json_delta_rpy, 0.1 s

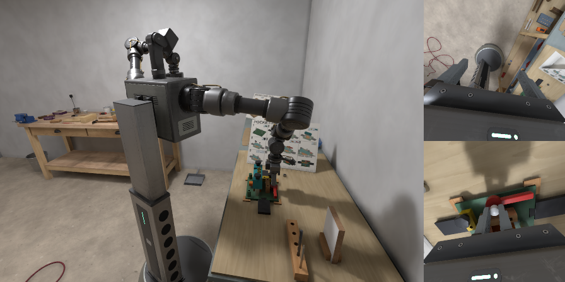R 322 -489 68, 0 0 -100, -88 -47 0, 19. L 359 260 488, 1 0 -100, 57 -82 0, 110. Base. Camera -574 -878 691, 69 62 -37, 65 -76 -5

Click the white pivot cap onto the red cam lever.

{"right": {"position": {"x": 0.1, "y": 0.0, "z": -1.7}, "grip": 0.00}}
